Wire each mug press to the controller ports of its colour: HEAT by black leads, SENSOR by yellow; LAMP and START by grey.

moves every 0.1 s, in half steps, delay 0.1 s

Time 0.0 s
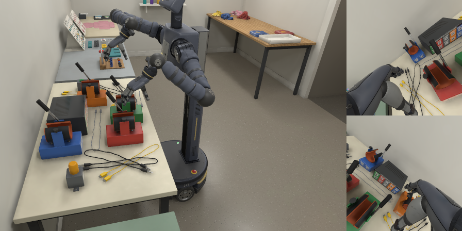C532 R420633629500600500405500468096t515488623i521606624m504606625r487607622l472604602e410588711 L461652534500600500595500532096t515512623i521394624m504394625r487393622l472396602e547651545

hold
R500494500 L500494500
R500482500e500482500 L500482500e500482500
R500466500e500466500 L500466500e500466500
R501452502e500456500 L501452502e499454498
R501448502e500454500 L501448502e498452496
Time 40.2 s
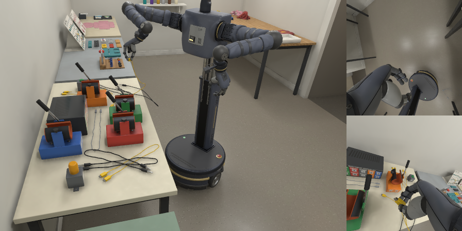C532 R437640653497599490404500529006t516536624i524557625m507557625r490543556l478542551e428578721 L558645558469574560433438541030t515476624i523431625m506431625r490460566l479461560e627584577

R501500502
hold
hold
hold
hold
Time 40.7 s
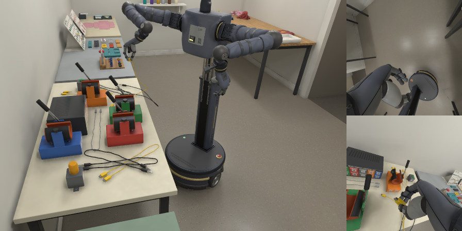C532 R437640653497599490404500529006t516536624i524557625m507557625r490543556l478542551e428578721 L558645558469574559433438541030t515476624i523431625m506431625r490460566l479461560e627584577

hold
hold
R500518511e499502507
R502540521
R504554529
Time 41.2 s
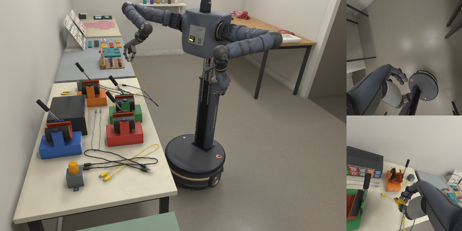C532 R437644655497599490404500529006t516536624i524557625m507557625r490543556l478542551e428579723 L558645558468574560433438541030t515476624i523431625m506431625r490460566l479461560e627584577

R504562533
R504566535501504506500
R506566534505506515500
R507566532506508519500
R508566529507508521500
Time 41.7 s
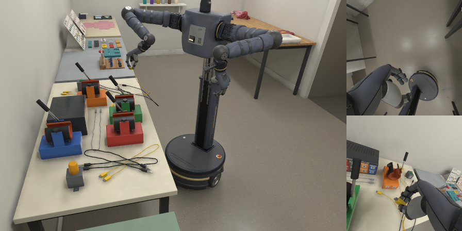C532 R438660664490599492405493532006t516536624i524557625m507557625r490543556l478542551e427586723 L558645558469574559433438541030t515476624i523431625m506431625r490460566l479461560e627584577

R509566531509508520500
R508566534509508520500
R506566534510508522500e507546451
R506566534510508522500
R506568530509510520500
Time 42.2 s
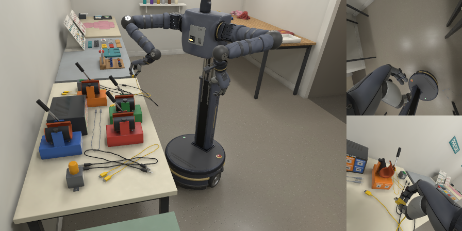C532 R439678673470595501412472537006t516536624i524557625m507557625r490543556l478542551e428599711 L558645558469574559433438541030t515476624i523431625m506431625r490460566l479461560e627584577

R509570525509510520500e519556448
R509572511509508520500e530550428
R510572498511508519500e539550420
R509570481511508519500e549554418
R510566467511508519500e556556423
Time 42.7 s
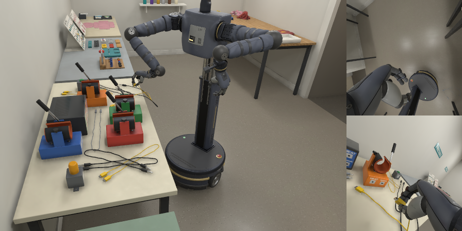C532 R440697676453587513422452541006t516536624i524557625m507557625r490543556l478542551e435614695 L558645558469574559433438541030t515476624i523431625m506431625r490460566l479461560e627584577

R510564458511508519500e565560428
R510562457511508519500e571560437
R508558453512508519500e576562445
R506554447512508519500e582562453
R504550439510508518500
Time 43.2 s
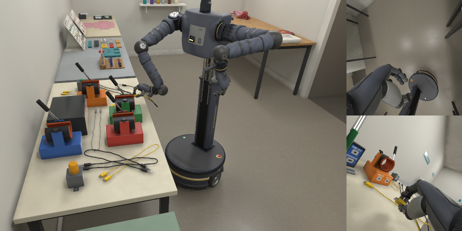C532 R442714665440575526436435540006t516536624i524557625m507557625r490543556l478542551e453630676 L558645558469574559433438541030t515476624i523431625m506431625r490460566l479461560e627584577

R502542438509508516500
R499530448e568552490
R499520463t504521492i497488495m498489494e538538503
R497510482t501507498i499496499m499496498e516520506
R498502494t500499500i500501500m500501500e502510504
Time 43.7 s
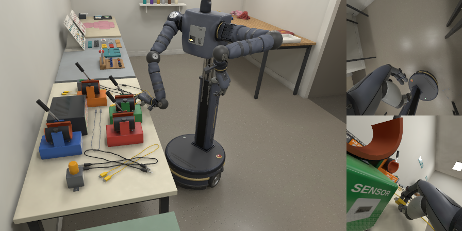C532 R443723652435568533444427539007t516535624i523558625m506557624r490543556l478542551e473646671 L558646558469574559433438541030t515476624i523431625m506431625r490460566l479461560e627584577

R499494498t500498500i501502500m501503500e496498500
R503492497t500498499i500503499m501504500e498494494
R505490496t500497500i500504500m501504500e500490489
R507492497t500490500i500510500m500510500r500498504l500499504e498488490
R507486495494500492500r500499504l500499503e474476496
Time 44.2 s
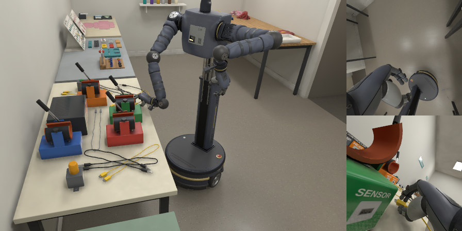C532 R444721651434568532444427539015t516532624i524562625m507562625r490543556l478542551e473644670 L558646558469574560433438541030t515476624i523431625m506431625r490460566l479461560e627584577

R503480497488500481500r500498507l501498506
R500474500483500475500i500503500m499503501r500500504l500500503
R502472504482500473500r500500504l500500503
R502472506482502473500r500500502l500500502
R502474506481502471500r500500502
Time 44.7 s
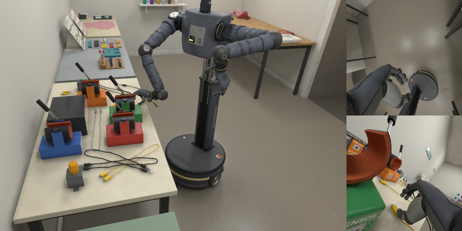C532 R445715651451585521430448549032t515523624i524570625m506571625r490541564l478540557e457631673 L558645558469574560433438541030t515476624i523431625m506431625r490460566l479461560e627584577

R501474508481500471500
R503474512482500473500r500500501l501500501
R501476513482500473500r500499501
R501476513481500471500
R501476513481500471500r500499501l500499501
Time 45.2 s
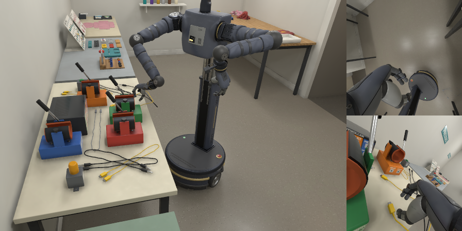C532 R447709653473596506421474555032t515523624i524570625m506571625r490541565l479540559e444621681 L558645558468574560433438541030t515476624i523431625m506431625r490460566l479461560e627584577

R501476513482500473500
R502478510483500477500
R502484510488500481500
R502492506493500490500
R501498502
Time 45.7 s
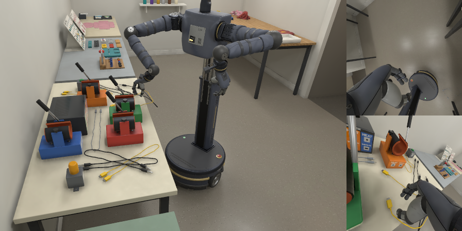C532 R448704655494599491418500557032t515523624i524571625m506571625r490540566l478539560e434612697 L558645558469574559433438541030t515476624i523431625m506431625r490460566l479461560e627584577

R499500498
R499500498
R500500500
hold
hold
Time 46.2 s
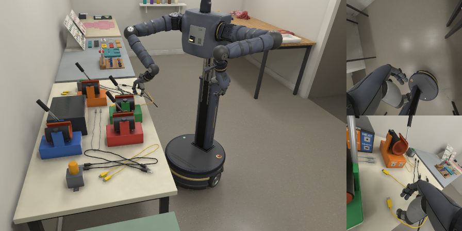C532 R448704655494599491418500557032t515523624i524571625m506571625r490540566l478539560e434612697 L558645558469574559433438541030t515476624i523431625m506431625r490460566l479461560e627584577

hold
R503504501499512498500t500502500i500498500m500498500
R504506500499526498500t500508499i499496500m500496499r500500499l501500499
R507510497499540498500t499501500i500499500m500499500r500501500l501500500
R509512496497550499500t500509498i499495499m500495498r500500499l500501499
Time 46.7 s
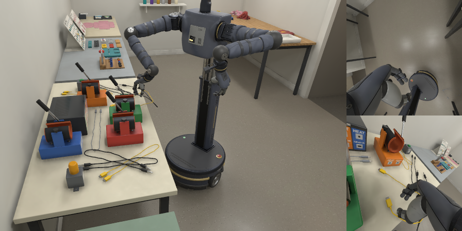C532 R449705655494599492426501567026t515527624i524568625m506568625r490540566l479539559e434614696 L558645558469574559433438541030t515476624i523431625m506431625r490460566l479461560e627584577

R509516496497558499500t500497501i500501500m500501500r500500501l500501500
R509514496497560499500t500497501
R509514496499556498500l500500501
R510514498499550498500
R508510499497538499500
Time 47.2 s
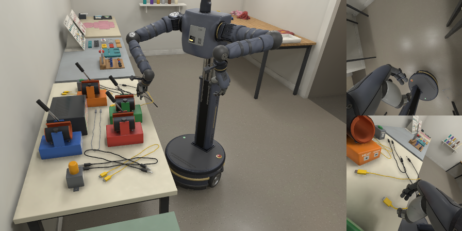C532 R451709654491599494469503595028t515525624i523568625m506569625r490540566l478539560e437621694 L558645558469574559433438541030t515476624i523431625m506431625r490460566l479461560e627584577

R504506498497526499500
hold
R500500500500504500500
hold
hold
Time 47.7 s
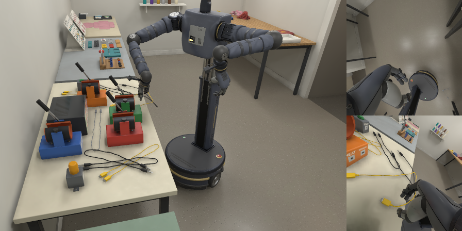C532 R452710653490599495486504599029t515525624i524569625m506569625r490540567l478539560e438624694 L558645558469574559433438541030t515476624i523431625m506431625r490460566l479461560e627584577

hold
R488510498500498500500
R474522496
R465532495
R463536494500498500500
R472536497
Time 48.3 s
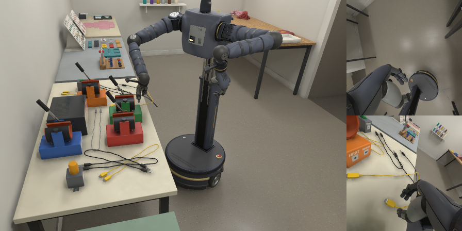C532 R447714653490599495485504599029t515525624i524569625m506569625r490540567l478539560e439625693 L558645558469574559433438541030t515476624i523431625m506431625r490460566l479461560e627584577

R486534497
R496528500
R500522500
R500518500
R500516500t500505500i500496500m500497500
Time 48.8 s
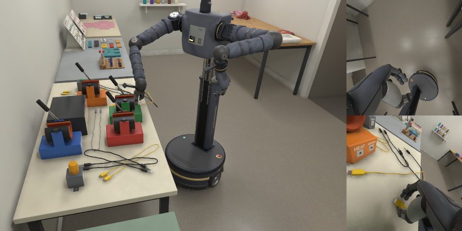C532 R444722652490599495484503599029t515525624i524569625m506569625r490540567l478539560e442629692 L558645558469574559433438541030t515476624i523431625m506431625r490460566l479461560e627584577

R500510500t500506500m500496500
R500504500i500495500m500496500
R500504500t500505500i500495500m500497501
Rt500504500i500495500m500497501
R501504497t500504500i500495500m500497501
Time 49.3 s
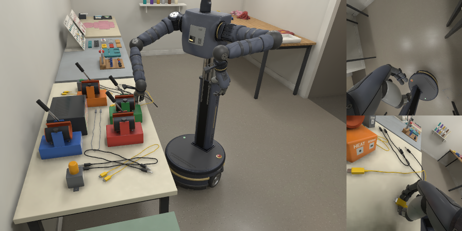C532 R443724652490599495484503599018t515531624i524563625m506564624r490540567l478539560e443631691 L558645558468574559433438541030t515476624i523431625m506431625r490460566l479461560e627584577

R501504497t500499500i500501500m500496501
Rt500502499i500498499m500501500
Rt501514496i499493498m500496499r500500498l501500498
Rt503526490i498487496m499492496r500500497
Rt504532486i497484494m499487494l501500497
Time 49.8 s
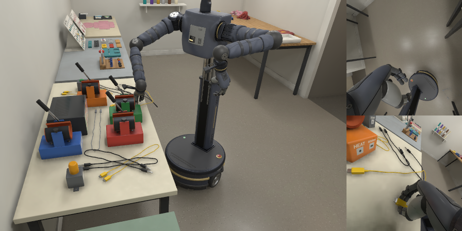C532 R443724652490599495484503599014t515533624i524561625m506562624r490540566l479539559e443631691 L558645558469574559433438541030t515476624i523431625m506431625r490460566l479461560e627584577

Rt504530487r500500497
Rr500500497l501500497
R502500499r500500497
R502482499i498484494r500500497l500500498
R507462497r500500497l500500498
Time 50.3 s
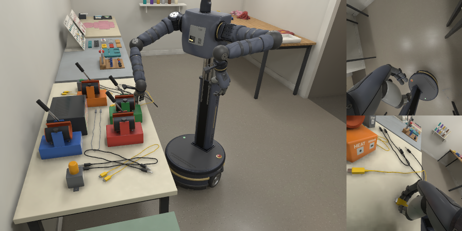C532 R444724652490599495484503599012t514534624i523561625m506562624r490540561l479540555e442630691 L558645558469574559433438541030t515476624i523431625m506431625r490460566l479461560e627584577

R523448488500498500500
R542446475r500501497l500501498
R568456460503496501500
R586472447504494500500
R597488443504494500500r500501499l500501499
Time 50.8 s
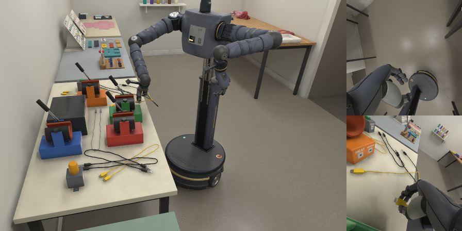C532 R452713647490599495482503598012t514534624i524561625m506562624r490540558l479540552e442626688 L558645558469574559433438541030t515476624i523431625m506431625r490460566l479461560e627584577

R597498443503496501500
R590504446503496501500
R580506452502496499500r499501499l500501499
R561506465
R541504478500498500500
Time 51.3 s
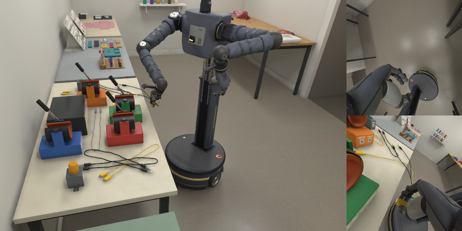C532 R477712632490599498478500598012t514534624i524561625m506562624r490541557l478542551e458630671 L558645558469574559433438541030t515476624i523431625m506431625r490460566l479461560e627584577

R518502490
hold
R498500501
hold
hold
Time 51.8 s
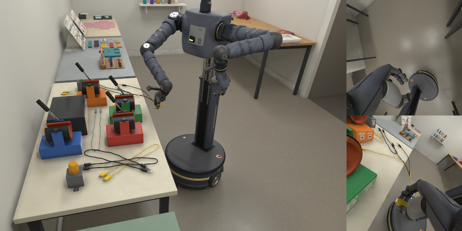C532 R482712629490599498477500597012t514534624i524561625m506562624r490542556l478542551e463631667 L558645558469574559433438541030t515476624i523431625m506431625r490460566l479461560e627584577

R502500499
hold
R500500500
hold
hold
Rt505529487i497483493r500501500
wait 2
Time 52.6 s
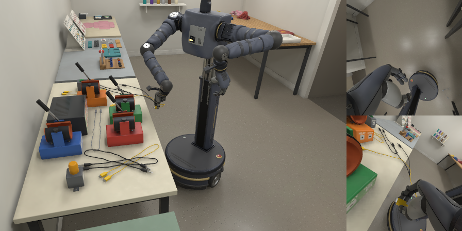C532 R482713629490599498477500597012t514534624i524561625m506562624r490542556l478542551e463631667 L558645558469574559433438541030t515476624i523431625m506431625r490460566l479461560e627584577

hold
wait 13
Rt506529488i496483493
hold
hold
hold
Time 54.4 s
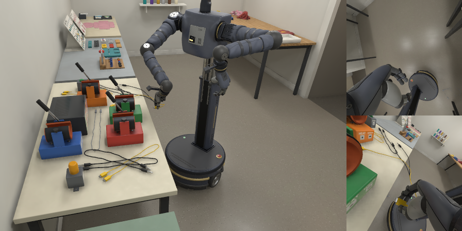C532 R482712629490599498477500597012t515534624i524561625m506562624r490543556l478542551e463631667 L558645558469574559433438541030t515476624i523431625m506431625r490460566l479461560e627584577

R496500500
R483496496498500501500
R467494495496502500500
R453500492494504501500
R444510492494504501500
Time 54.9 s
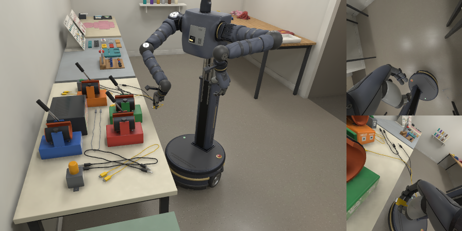C532 R479712628490599496477501597012t516534624i523561625m506561624r490543556l478542551e461630668 L558645558468574560433438541030t515476624i523431625m506431625r490460566l479461560e627584577

R443522490494502501500
R448526490494502501500
R455520491496502500500
R465510494
R481504495
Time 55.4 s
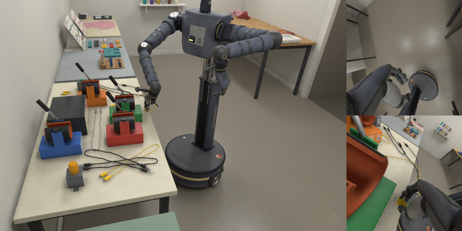C532 R465717625489599492480506598012t516534624i523561625m506561624r490543556l478542551e459631670 L558645558469574559433438541030t515476624i523431625m506431625r490460566l479461560e627584577

Rt504529487m500489496
hold
hold
R497500499
R493500499
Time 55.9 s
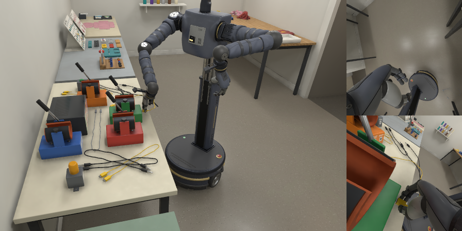C532 R462717625490599491480507598012t515534624i523561625m507562625r490543556l478542551e459631670 L558645558469574559433438541030t515476624i523431625m506431625r490460566l479461560e627584577

R491500500
R488500498
hold
Rm499487494
hold
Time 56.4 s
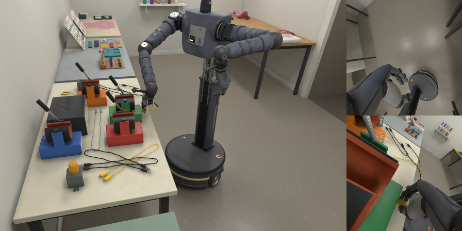C532 R461717624490599491480507598012t514534624i523561625m506562625r490543556l478542551e459631670 L558645558468574559433438541030t515476624i523431625m506431625r490460566l479461560e627584577

hold
R498498501
R503498503
R506500504
R504500505
hold
R496498502
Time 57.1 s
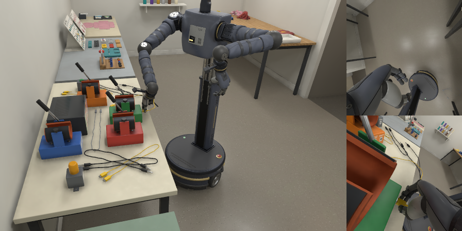C532 R462717625490599491480507598012t515534624i523561625m507562625r490543556l478542551e459631670 L558646558469574560433438541030t515476624i523431625m506431625r490460566l479461560e627584577

R493500499
R489500496 L500500500
hold
R488500498
L496500500
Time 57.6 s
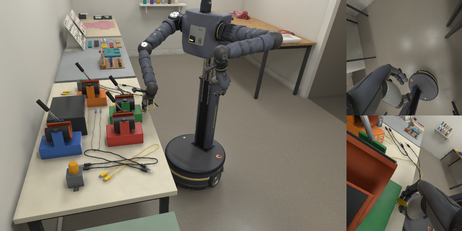C532 R461717625490599491480506598012t514534624i523561625m506562625r490543556l478542551e459631670 L558645558468574559433438541030t515476624i523431625m506431625r490460566l479461560e627584577

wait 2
Rt507528488
R491500500
R496500500
R500500500
R504500498
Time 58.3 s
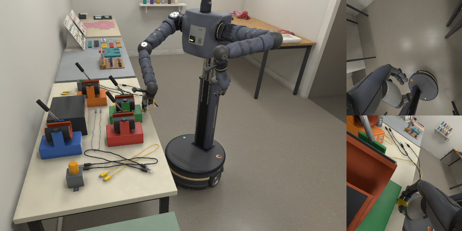C532 R461717625490599491480507598012t515534624i523561625m506562624r490543556l478542551e459630671 L558645558468574559433438541030t515476624i523431625m506431625r490460566l479461560e627584577

R504500494 L500500500
R502500495
R497500497
R492500497
R488500498
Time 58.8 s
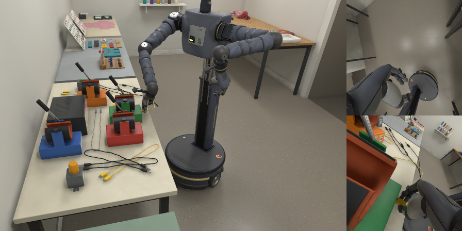C532 R462717624490599491480506598012t516534624i523561625m506561624r490543556l478542551e460631670 L558646558469574559433438541030t515476624i523431625m506431625r490460566l479461560e627584577

R490500498
R491500500
hold
hold
hold
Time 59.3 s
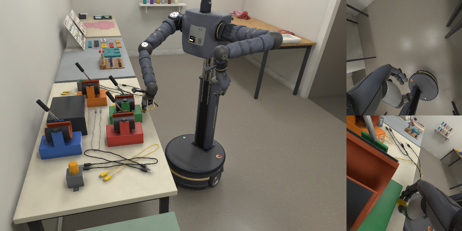C532 R461717624490599491480507598012t516534624i523561625m506561624r490543556l478542551e460631670 L558645558468574559433438541030t515476624i523431625m506431625r490460566l479461560e627584577

R498500501t504528488 L496500502
R503500503
R504500505
hold
L503498501
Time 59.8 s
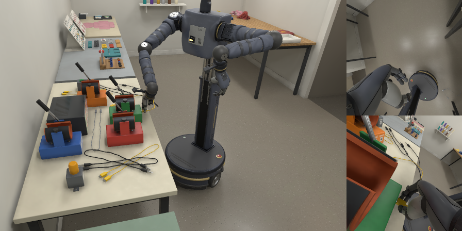C532 R462717624489599491480507598012t516534624i523561625m506561624r490543556l478542551e459631670 L558646558469574560433438541030t515476624i523431625m506431625r490460566l479461560e627584577

R498500501
R493500499
R488500498 L500500500
R485500496
R482500495 L497500499
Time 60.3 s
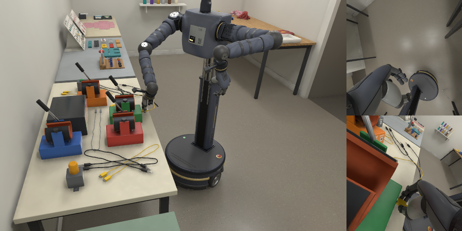C532 R461717624490599491480507598012t515534624i523561625m506561624r490543556l478542551e459631670 L558645558468574559433438541030t515476624i523431625m506431625r490460566l479461560e627584577

R480500494
R474500491
R474500490
R474500490
Rt506529487i498484494
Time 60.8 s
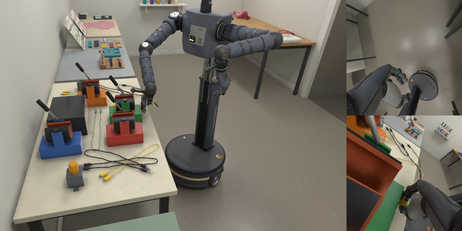C532 R460717624491599492480506598012t512535624i523561625m506562624r490543556l478542551e460631669 L559645558468574559433438541030t515476624i523431625m506431625r490460566l479461560e627584577

L495502498
hold
hold
R493500499t503515495i500492497m500493497
R502500506t501500500i500499500m500499500
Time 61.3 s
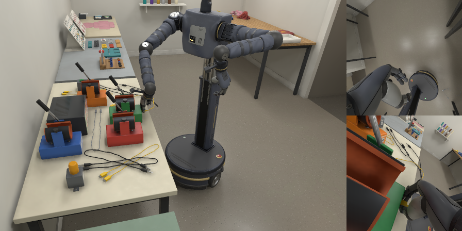C532 R459717623490599492480506598012t512535624i522561625m506562625r490543556l478542551e460631669 L559645558468574559433438541030t515476624i523431625m506431625r490460566l479461560e627584577

R504500505t500499500i500502500m500501500
R503500503t499498500i499503500m500503500
Rt499498499i499504500m500504500
R503498503t500493499i500506500m500507500r500499502l500499501
Rt501493500i501504500m500504500r500497503l501497503
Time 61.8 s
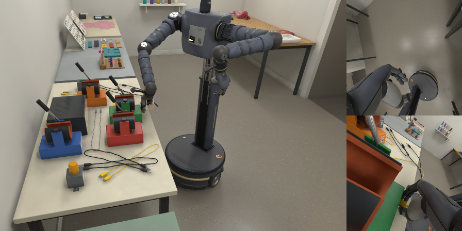C532 R460717624489599491480507598020t512530624i522565625m506565625r490543556l478542551e459630670 L558645558468574559433438541030t515476624i523431625m506431625r490460566l479461560e627584577

Rt502496501r500498506l501498506 L498500501
R498500501r500499504l501499504
Ri501500500r500500503l500500502 L498500501
R500496500t501500500m500499501r500500502l500500502
R503480503r500500502
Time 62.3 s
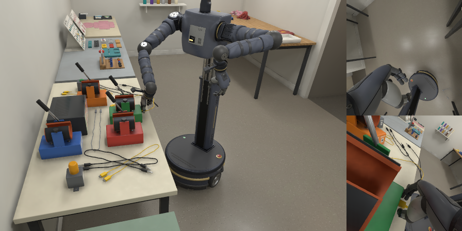C532 R460717624489599491480507598028t514525625i523568625m506569625r490540562l478540556e459630670 L558646558469574559433438541030t515476624i523431625m506431625r490460566l479461560e627584577

R503462507r500500502
R501450517497498497500r500500502l500500502
R496442530495494493500r500500502
R486432548491488489500r500500502
R477424562488482483500 L501498502
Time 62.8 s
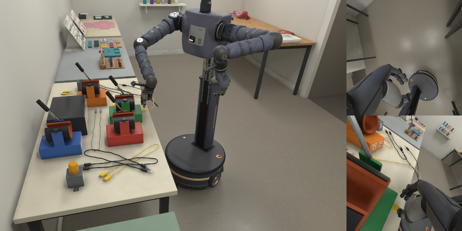C532 R460707628492599489478509597028t515525624i524568625m506568626r490540565l478540559e450624675 L558646558468574560433438541030t515476624i523431625m506431625r490460566l479461560e627584577

R464420572487478480500l501499501
R454420575486478478500
R447420573486478478500
R443422570486478478500
R441424569488478477500
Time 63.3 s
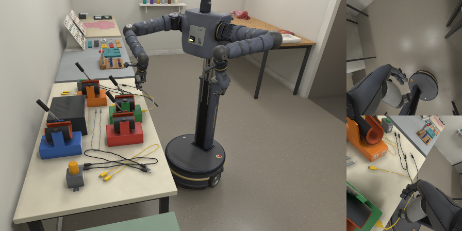C532 R450685646512596476464527589028t515525624i524568625m506568626r490540566l479539560e430609705 L558645558469574560433438541030t515476624i523431625m506431625r490460566l479461560e627584577

R439426570490476476500
R437426571490476476500
R436426569490478476500
R436426569491478474500
R438428568491476475500
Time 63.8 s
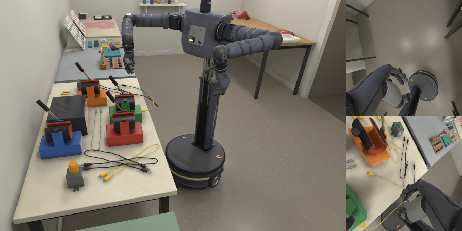C532 R433662666541586471453547575028t515525624i524568625m506568626r490540566l479539560e428598742 L558645558468574560433438541030t515476624i523431625m506431625r490460566l479461560e627584577

R442432562492478477500
R448438555493480479500
R462454543495484483500
R475470528497490488500
R488486512
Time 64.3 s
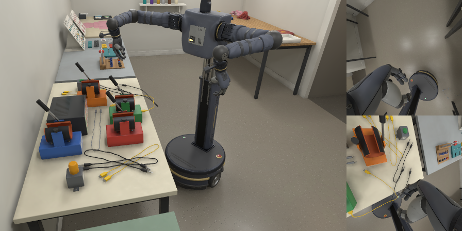C532 R421647680560575474452560563028t515525624i524568625m506568626r490540566l479539560e431595753 L558645558469574559433438541030t515476624i523431625m506431625r490460566l479461560e627584577

R496496502500498500500
hold
hold
B500500500
R500500500 B505500508
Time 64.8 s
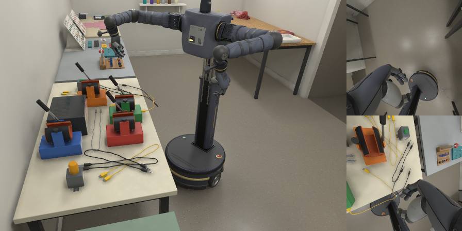C532 R420645682563574475452562562028t515525624i524568625m506568626r490540566l479539560e431595754 L558645558469574559433438541030t515476624i523431625m506431625r490460566l479461560e627584577

B512500523
R498500494 L500502496 B521501544
B528502563
R501502487 L502506490 B533503574
L504504494 B536503580
